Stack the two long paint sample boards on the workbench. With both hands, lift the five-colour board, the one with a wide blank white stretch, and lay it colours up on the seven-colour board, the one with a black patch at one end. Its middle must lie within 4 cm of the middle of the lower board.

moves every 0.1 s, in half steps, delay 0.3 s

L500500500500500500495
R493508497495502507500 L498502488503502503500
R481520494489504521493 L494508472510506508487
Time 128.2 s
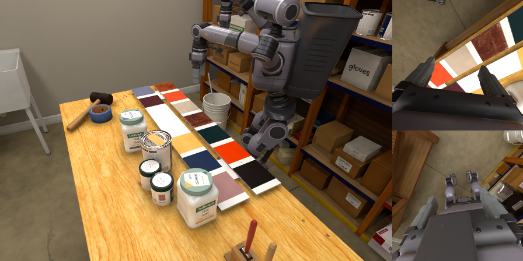C535 R545596623500600500528500596094e584554683 L509616528500600501472501404094e569568489

R465532490482508534500 L493514454514508512500
R452540485475512540490 L492516441517510518477
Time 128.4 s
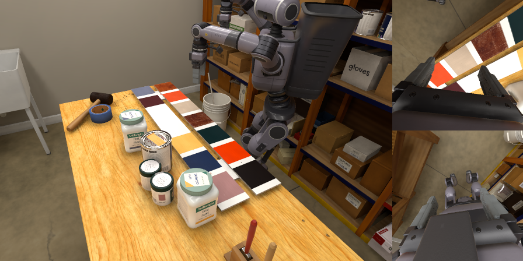C535 R545596623499600500528500596094e584554683 L509616528499600501472501404094e569568489

R447540481472512538500 L493518437513512516500
R450534480471510534500 L494518441509512515500
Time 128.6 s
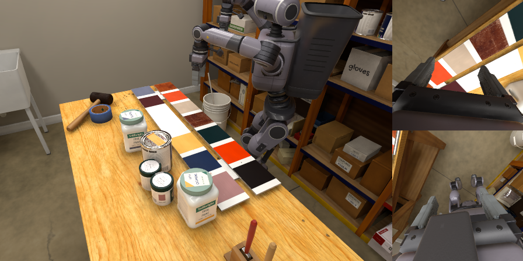C535 R543598623493600496529506596092e584554686 L509617525497600504470503405094e571572485

R451530482473510530494 L494514446505512515489
R447532476471512529500e500510515 L496516442500512515500e470650505
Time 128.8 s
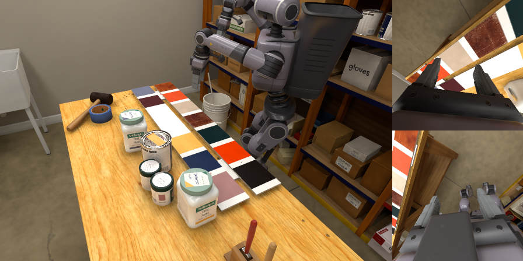C535 R536603620474595486532523592082e585555691 L507619517489599513465508407071e574582479

R439534471466514531494e495508507 L500520431498510514488e492608510
R435532469462514530500e487514501 L508524417494508515500e522564500
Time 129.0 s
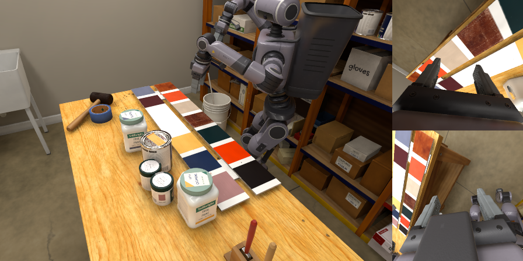C535 R531607618461589477531536588076e586557695 L507621510484597517460509409060e575595475

R436530467459514526500e479518494 L511520414490510515500e534538497
R436532465459514526494e469528487 L514518413487508512487e534530497
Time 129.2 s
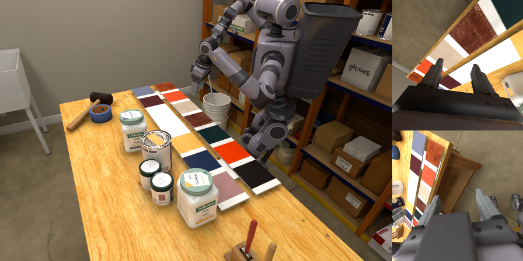C535 R524611615450581469531550581070e586558696 L506623504479596518455507411049e572612476

R443530466460512523500e450570506 L514516413485506509500e529522497
R446528467462510519493e435616521 L516514414481506510487e527520498
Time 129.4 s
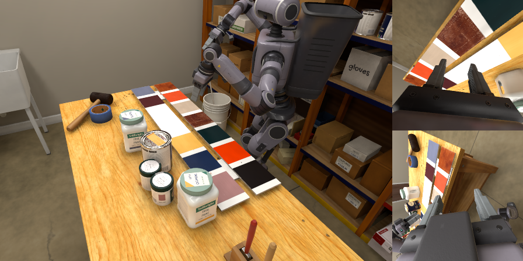C535 R519613613442573463529561574070e584560696 L507625497475595518453504412048e574620476

R442524472459512520500e435652521 L520514409477504508500e529516497
R442526472457514521494e446676510 L526514398476504505488e539508494
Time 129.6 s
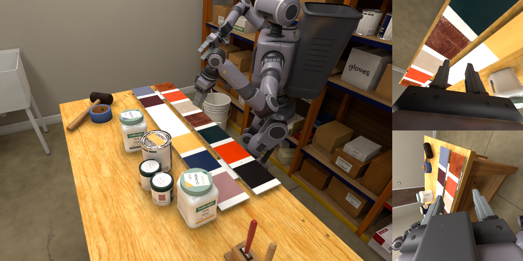C535 R511618608432557454525577559064e581563695 L509628485470594514449496414035e577624476

R448524474459514520500e465680495 L530514394476502505500e544500492
R453522479463512517495e485672479 L531512392474500505490e539502494
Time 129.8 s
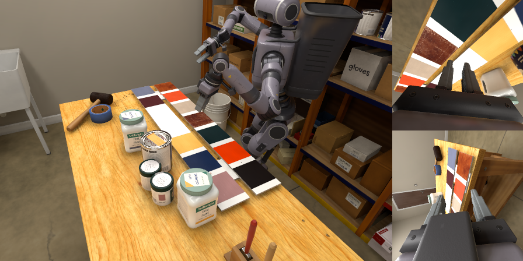C535 R505621604427545449521586546057e574575697 L510629476466594508448489415022e580627476

R457520483467512517500e500654468 L533512393471498501500
R462518482471512514500e510632459 L534512395471498501500
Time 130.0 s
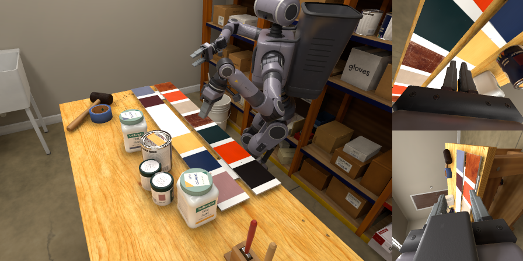C535 R499624601422531446517594530051e567594699 L513631464464593501447481417010e585628475

R467516485476510512500e516610455 L537512394474496500500
R472516489480508511500e521592454 L537512394475496498500
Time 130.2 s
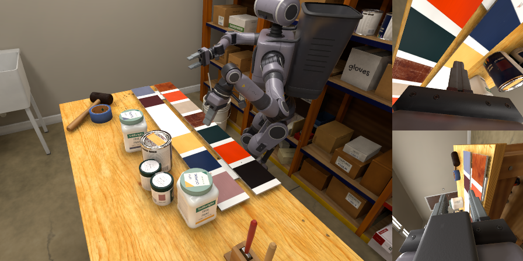C535 R494626599418519446512598516046e566613697 L517633452463592492448472419000e589628475

R475514492485506509500e519570458 L539512395473496498500
R479512494490506504500e515548463 L540514396473494498500
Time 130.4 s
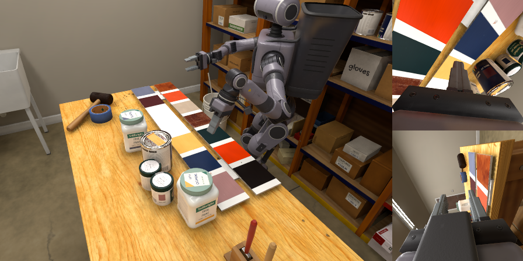C535 R490628597415509448508600505046e566627692 L521635441463591482449464422000e592630475

R483508495495506502500e509528471 L540514397475492498500
R486508497500504500500e504514480 L540514396475492498500
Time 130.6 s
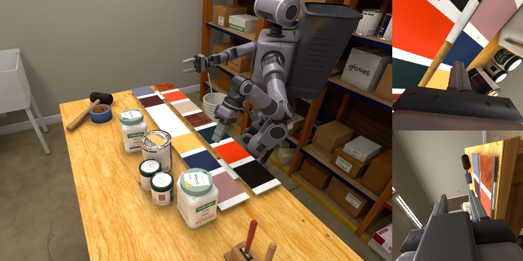C535 R487630596413502450504600498046e569637687 L525636429464589474450457425000e593630475

R487506499507502499500e497500490 L542516398475492498500
R488504502512502496500e490486498 L542516398476492496500
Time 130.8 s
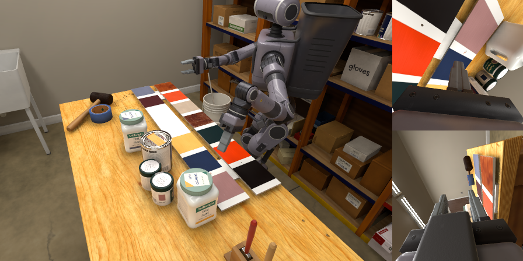C535 R485631595412500452503600495046e570643683 L529638418465587464451451428000e595630475

R490502504517500494500e488476504 L539518404477492497500
R491502505520498493500e487472505 L537516409481492499500
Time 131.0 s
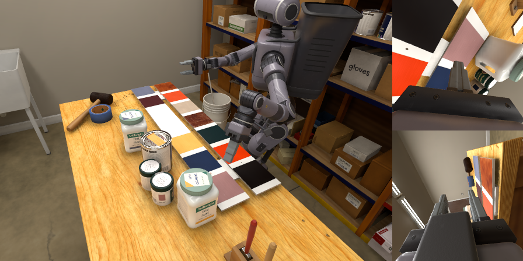C535 R484632595412500453503600496046e571645680 L534641406467583456453445431000e597630475

R495500507518498492500e489474506 L529512428485492500500
R498500504516498493500e490478504 L519508447487494499500
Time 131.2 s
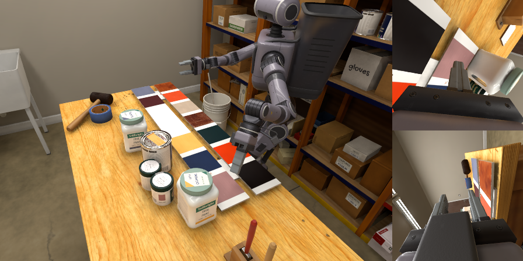C535 R482632595411504454504600501046e570643680 L539643395469580448454440434000e597630474

R499498502510500497500 L509504471
hold
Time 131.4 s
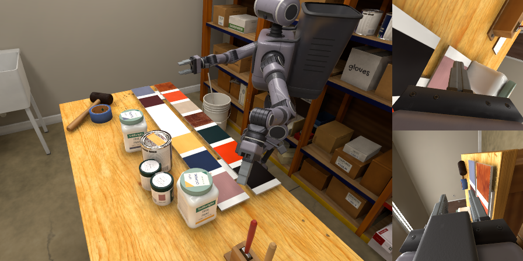C535 R481632596412510454507599509046e568640681 L543646386471577443456436437000e596628474

L499496497
hold
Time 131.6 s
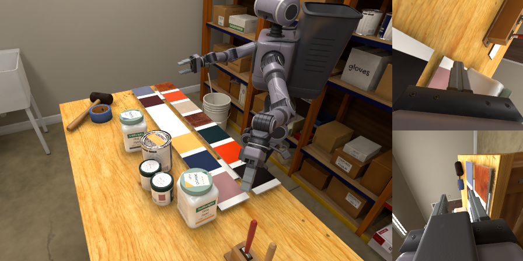C535 R481632596412515454509599514046e567638681 L545647381473575440457434438000e595627474

hold
L497518497
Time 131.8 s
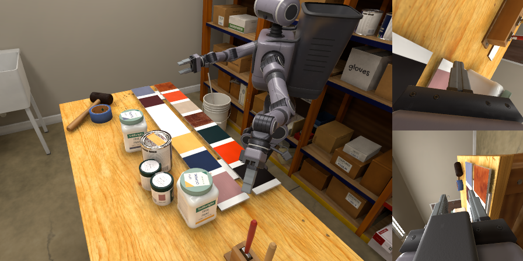C535 R481632596412515455509598515046e567637681 L545647381473575439457434438000e595627474

L497534492
L499536493
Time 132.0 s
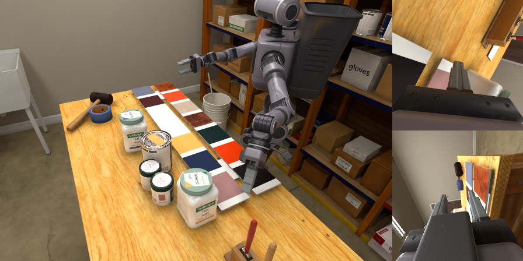C535 R481632596412515455509598515046e567637681 L545646380473574439457434438000e595626474

L499528497
L500524500
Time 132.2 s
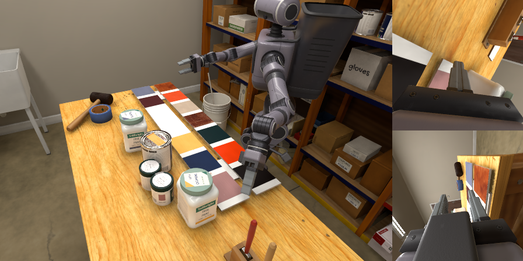C535 R481632596412515455509599515046e567637681 L544649380473574439457434438000e594627474

L503530499
R497502497501500498500 L503536499
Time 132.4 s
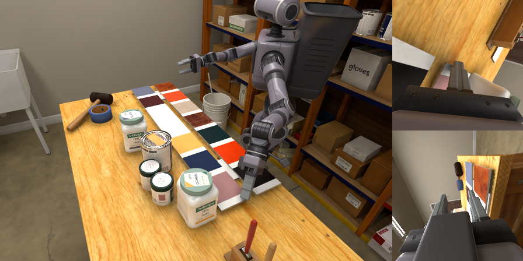C535 R481632596412515455509598515046e567637681 L544652379473574439457434438000e594627474

L503542497
L503546497
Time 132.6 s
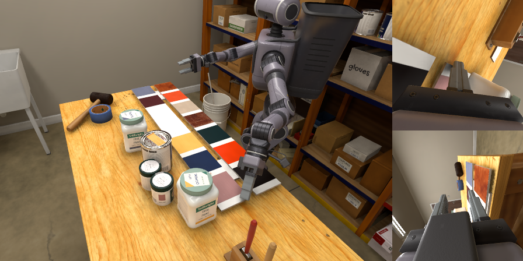C535 R482632596412514454509599514046e567637681 L544653379472573438458432440000e594628474

L506550496
L508548497
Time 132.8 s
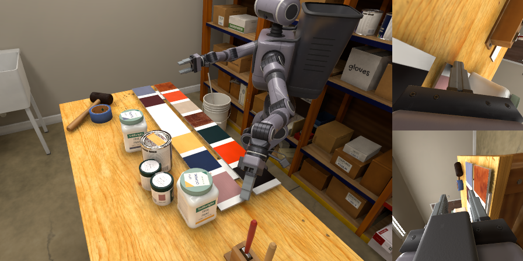C535 R482631597412515454509599514046e567637681 L544653379471572437458431441000e594629474

L508544497
hold
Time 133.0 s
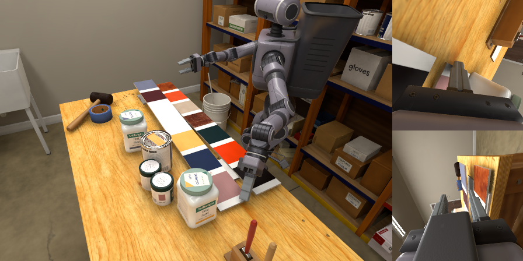C535 R482632597412515454509598515046e567637681 L544654379471572437458431441000e594629474

hold
hold
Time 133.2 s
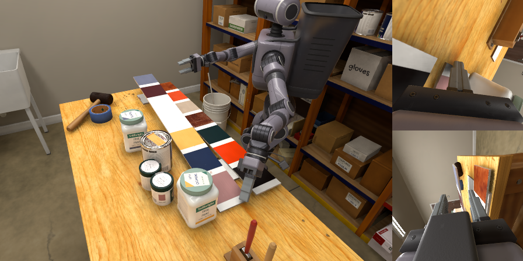C535 R482632597412515454509599514046e567637681 L544654379471572437458431441000e594629474

L507542494
hold
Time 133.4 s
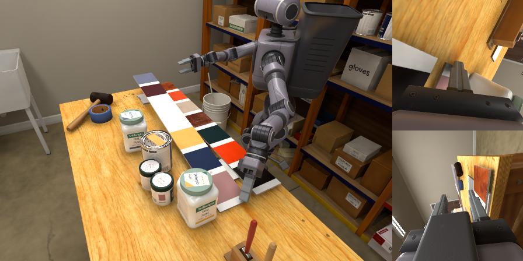C535 R482632597412515454509599514046e567637681 L544654379470572437458431441000e594629474

L503542493
L502542490
L500542489
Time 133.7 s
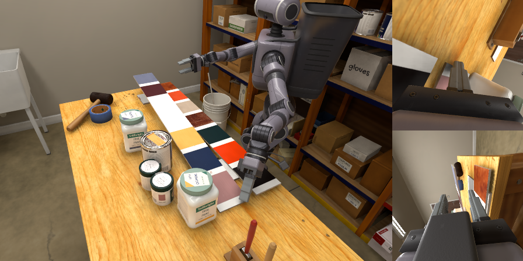C535 R482632597412515454509599514046e567637681 L544654379470572437458431441000e594629474

L502542490
L504542491
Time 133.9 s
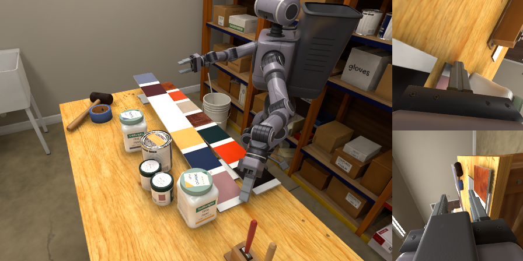C535 R482631597412515454509599514046e567637681 L543654379471572437458431441000e594629474

L503542488
L501542487
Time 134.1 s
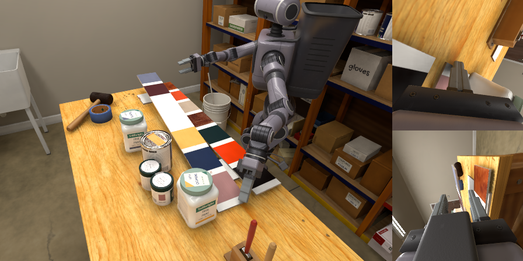C535 R482631597412515454509599514046e567637681 L543654378470572437458431441000e593628474

L502542490
L506542491
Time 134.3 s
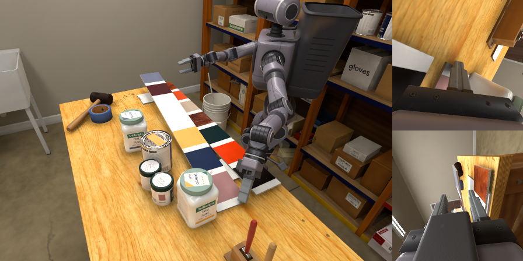C535 R482631597412515454509599514046e567637681 L542654378470572437458431441000e592628474

L504542491
L503542488
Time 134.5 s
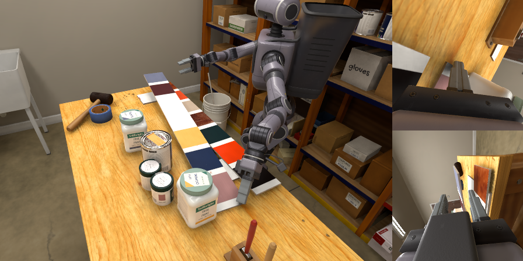C535 R482632597412515454509598514046e567637681 L541654377470572437458431441000e591626474

L502542490
L504542491
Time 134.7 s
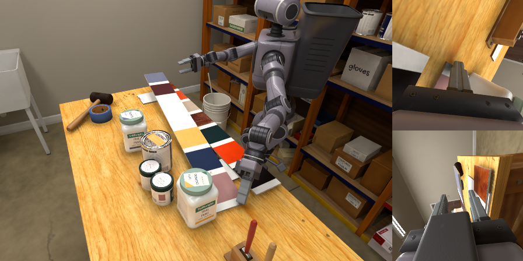C535 R482631597412515454509599514046e567637681 L541654377470572437458431441000e590625474

L505542493
L505542493
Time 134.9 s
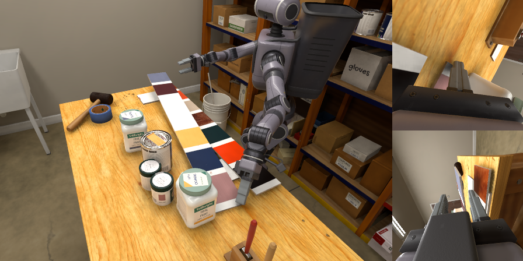C535 R482631597412515454509599514046e567637681 L540654376470572438458431441000e588624474

hold
hold
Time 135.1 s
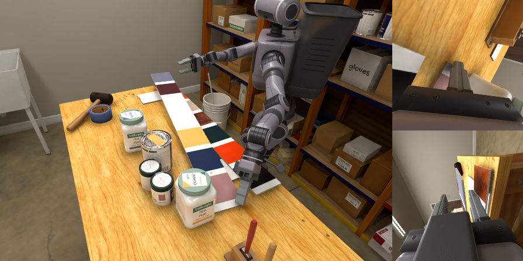C535 R482631597412515454509599514046e567637681 L540654376470572438458431441000e588623474

hold
hold
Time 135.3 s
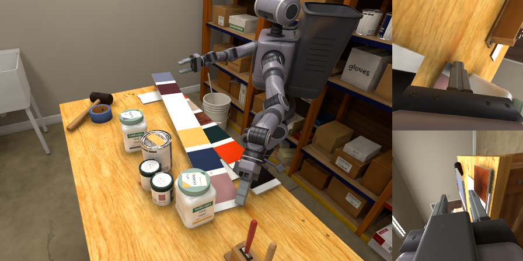C535 R482631597412515454509599514046e567637681 L540654376471572438458432441000e587623473

R482516480497498507495
R469530466491498516490
R465538460491498518500
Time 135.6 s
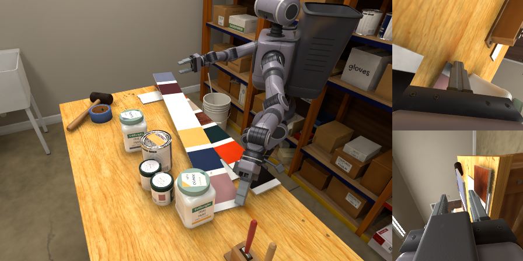C535 R482631597412515454509599514046e567637681 L540654376471572437458431441000e587623473

R466534462491498516489
R463522468495500511500
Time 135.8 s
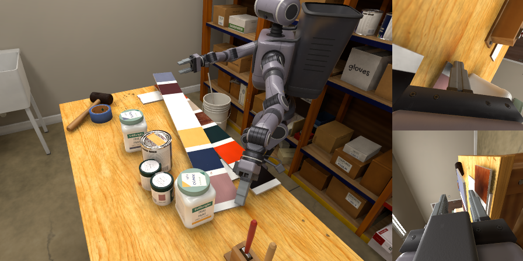C535 R480632596412512454507599513046e567639680 L540654376470572437458431441000e587623473

R459510474498500504495
R463504480
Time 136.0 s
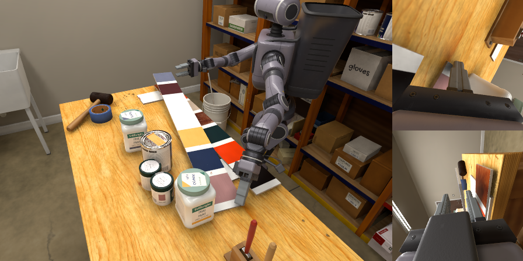C535 R477636592412504453500600509036e569644673 L539654376471572438458431441000e587623473

R473502487503500499472
R485502490
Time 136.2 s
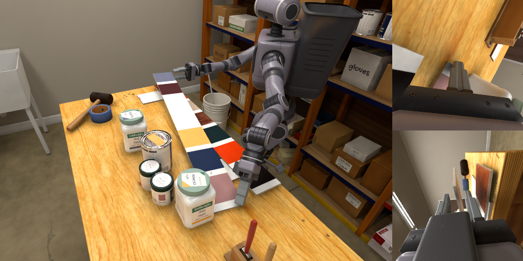C535 R473638589412499453495600507033e571648666 L539654376471572437458431441000e587623474

hold
R494506493500502500500
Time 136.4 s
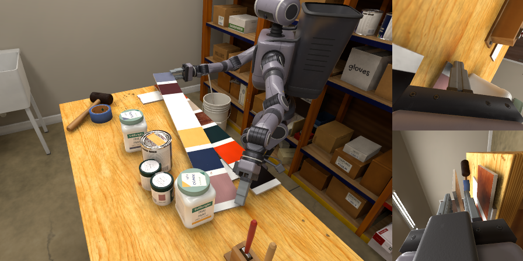C535 R469639587412499452495600506028e570646661 L539654376471572437458431441000e587623473

hold
hold
